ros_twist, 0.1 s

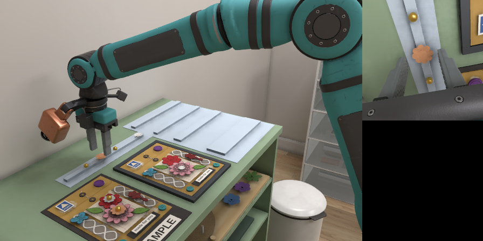R 829 -1 31, 0 0 -100, -98 19 0, 44. Camera 290 671 494, 36 -83 -42, -92 -39 -2

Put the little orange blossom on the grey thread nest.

twist: {linear: {x: 0.001, y: 0.001, z: -0.030}, angular: {x: 0.00, y: 0.00, z: 0.00}}
gripper: {position: 0.044}
